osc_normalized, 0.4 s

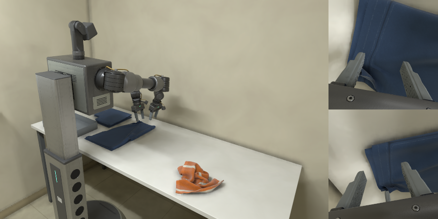R 617 -88 111, -1 24 -97, -100 -3 0, 60. L 588 24 76, 0 -24 -97, -100 -3 0, 61. Base. Camera -748 -1157 850, 76 54 -36, 59 -81 4

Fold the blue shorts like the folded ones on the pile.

[-0.020, -0.013, -0.049, 0.000, 0.000, 0.000, -0.09, -0.016, -0.012, -0.172, 0.000, 0.000, 0.000, -0.11, 0.000, 0.000, 0.000]
